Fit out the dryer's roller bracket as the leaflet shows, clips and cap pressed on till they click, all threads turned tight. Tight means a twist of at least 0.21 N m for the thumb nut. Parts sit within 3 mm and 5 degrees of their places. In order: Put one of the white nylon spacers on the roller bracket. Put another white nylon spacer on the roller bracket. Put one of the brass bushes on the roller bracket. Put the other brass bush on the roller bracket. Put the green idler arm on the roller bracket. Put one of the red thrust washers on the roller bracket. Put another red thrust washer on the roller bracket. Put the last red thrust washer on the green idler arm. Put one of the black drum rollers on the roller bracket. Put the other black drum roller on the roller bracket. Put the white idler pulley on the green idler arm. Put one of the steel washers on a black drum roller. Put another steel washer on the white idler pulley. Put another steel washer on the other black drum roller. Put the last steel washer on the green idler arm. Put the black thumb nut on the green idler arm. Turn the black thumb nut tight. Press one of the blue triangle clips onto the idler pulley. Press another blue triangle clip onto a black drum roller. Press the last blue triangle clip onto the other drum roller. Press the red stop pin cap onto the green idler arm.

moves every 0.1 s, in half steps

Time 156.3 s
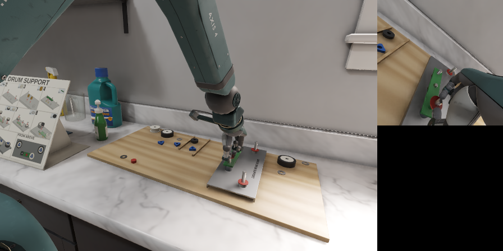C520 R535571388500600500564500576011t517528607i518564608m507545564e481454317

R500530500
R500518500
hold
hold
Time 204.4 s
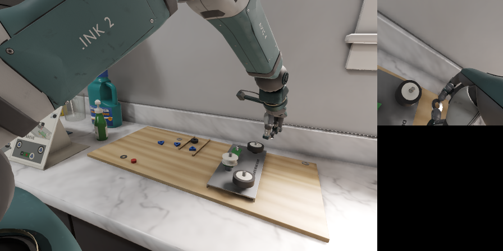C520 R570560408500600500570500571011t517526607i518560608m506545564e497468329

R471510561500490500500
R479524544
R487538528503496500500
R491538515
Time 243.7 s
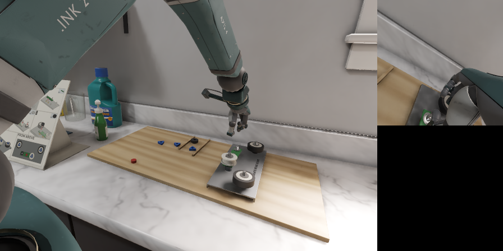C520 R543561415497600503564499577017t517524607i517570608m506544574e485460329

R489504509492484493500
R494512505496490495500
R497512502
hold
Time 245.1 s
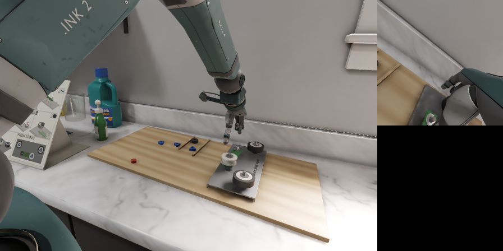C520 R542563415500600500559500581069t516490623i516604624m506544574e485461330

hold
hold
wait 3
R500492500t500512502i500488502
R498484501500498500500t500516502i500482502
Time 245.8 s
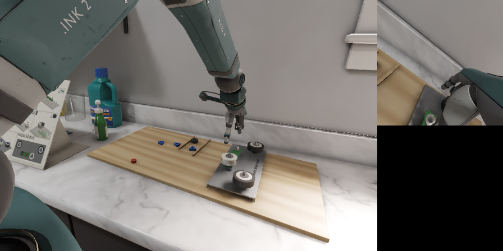C520 R542562415500600500559500581061t515495624i515598625m506544574e485461330

R492474506t500514501i500484501
R484468512500496500500t500510500i500489500
R476474521500494500500t500509500i500489500
R468484530500492500500t500510500i500490500
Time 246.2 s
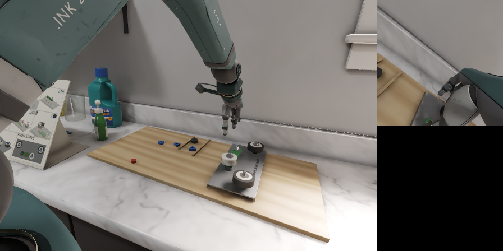C520 R538556419500600500556500583037t515509625i516580626m506544574e483459329

R458494538500490500500t500509500i500495500
R449500542500488500500t500499500i500498500
R440500550500486500500t500507499i500489498m500500498
R433500557500486500500t500503500i500498500m499500500
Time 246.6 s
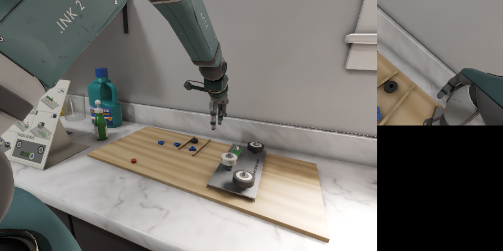C520 R527556429500600500548500588026t515516625i515571625m506544573e479460333

R436502555500486500500t500504499
R441504551500488500500t500501500m500500501
R446514545501490502500
R451528541500490500500
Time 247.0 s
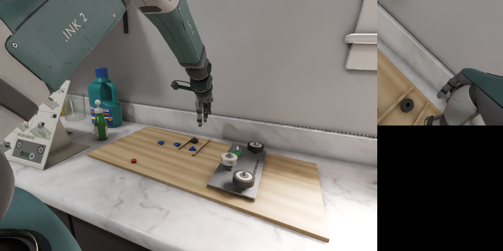C520 R516557438500600500541500591026t515518624i516575626m506543574e476464339

R460544534500492500500
R473554524500496500500
R484554512
R491548505500498500500
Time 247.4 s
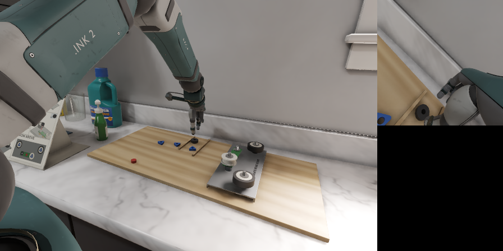C520 R510569444500600499536501593026t515518625i516575626m506544574e475470345

R496534501
R500520500
R500510500
hold
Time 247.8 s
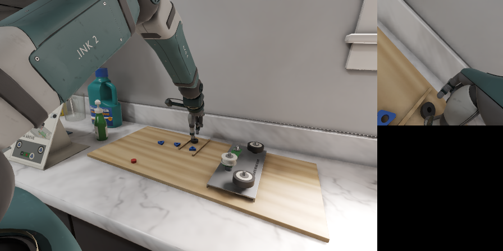C520 R509573444500600499536500593026t515518625i516575626m506544574e475473346

hold
hold
R502506499
R500516500
R499524498
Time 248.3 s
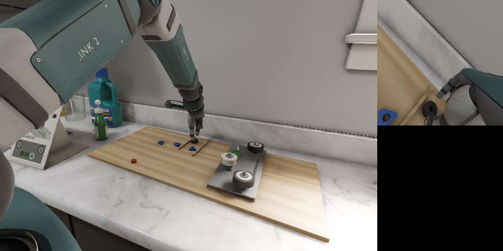C520 R509576444500600499536501593026t515518625i516575626m506544574e476474347

R499524498
R500520500
R500514500
R500508500
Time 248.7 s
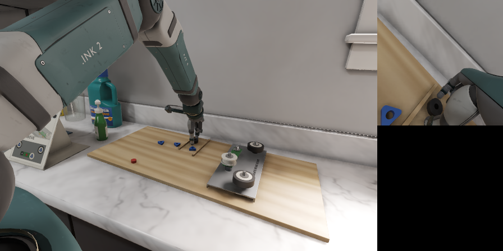C520 R509579444500600499536501593026t515518625i516575626m506544574e476476348

hold
hold
Rt500506500i500495500
hold
Rt500506500i500495500
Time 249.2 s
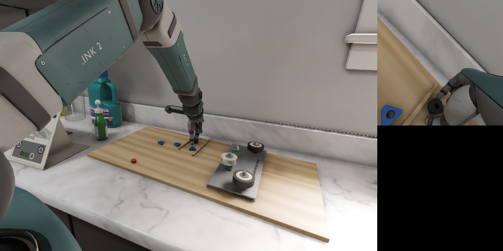C520 R509580444500600499536500593020t515522625i516572626m506543574e476476348

Rt500505500i500494500
Rt500505500
Rt500505500i500494500
Rt500503499i500496499
Rt500506498i500492498m500500498
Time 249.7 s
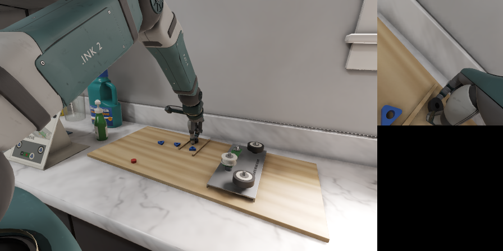C520 R509580444500600500536500593014t515526625i515567626m506543574e476476348

Rt500511497i501489497m500500497
Rm500500497
Rt501512497i502489497m500500497
Rm500500497
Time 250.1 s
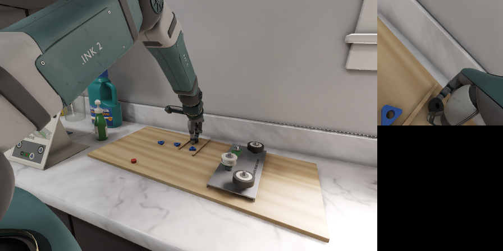C520 R509580444500600500536500593013t515527624i515566626m506544571e476476348

Rm500500497
hold
Rm500500497
R500498500
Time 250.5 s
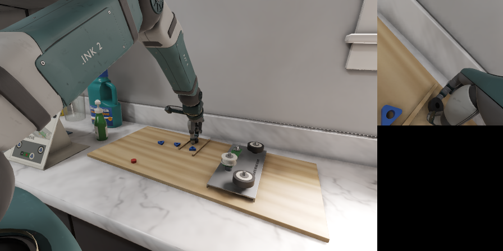C520 R509580444500600499536500593013t515527624i516566626m506544567e476476348

R500488500m500500497
R502474499
R503452498m500501498
R507434492500502500500
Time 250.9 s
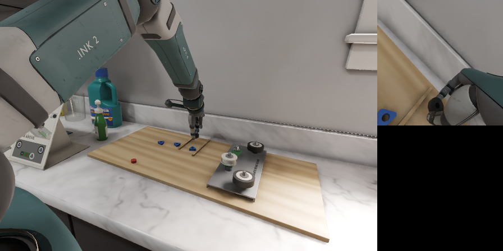C520 R509574443500600500536500593013t515527624i516566626m506544564e476473347

R521424481500506500500
R537424466500508500500
R554440452500512500500
R566464441500514500500
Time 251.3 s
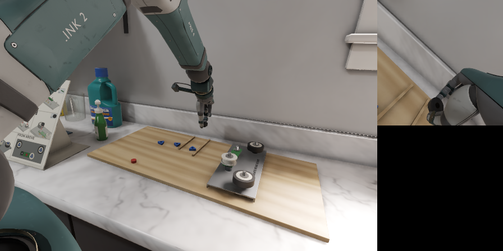C520 R518558435500600500543500590013t515527624i516566626m506545564e476464338

R575484434500516500500
R580494430500518500500
R580498430500518500500
R575500434498516501500
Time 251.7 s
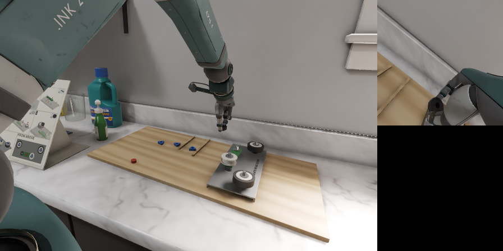C520 R535557420500600501554500584013t515527624i516566626m506545564e481459331

R565506444497514500500
R552512456499510498500
R537526469500508500500
R522538480500506500500
